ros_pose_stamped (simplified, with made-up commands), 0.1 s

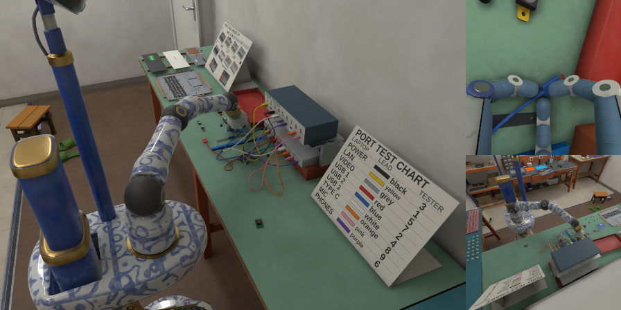R 576 572 807, 37 39 -84, 92 -29 27, 16, tips 0 -16 133, 14 8 132, -14 8 133. Base. Camera 28 -838 1722, 27 77 -57, 94 -35 -3
pose: {position: {x: 0.5760, y: 0.5723, z: 0.8069}, orientation: {x: -0.751, y: -0.596, z: -0.281, w: 0.040}}
gripper: {position: 0.0158}
thumb: {thumb_x: 0.0000, thumb_y: -0.0160, thumb_z: 0.1327}
index: {index_x: 0.0140, index_y: 0.0078, index_z: 0.1323}
middle: {middle_x: -0.0136, middle_y: 0.0077, middle_z: 0.1326}
base: {forward: 0.0000, left: 0.0000, turn_left: 0.000}

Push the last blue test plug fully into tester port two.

pose: {position: {x: 0.5769, y: 0.5729, z: 0.8045}, orientation: {x: -0.751, y: -0.596, z: -0.282, w: 0.041}}
gripper: {position: 0.0163}
thumb: {thumb_x: 0.0000, thumb_y: -0.0161, thumb_z: 0.1320}
index: {index_x: 0.0144, index_y: 0.0085, index_z: 0.1327}
middle: {middle_x: -0.0136, middle_y: 0.0077, middle_z: 0.1325}
base: {forward: 0.0002, left: 0.0000, turn_left: -0.001}
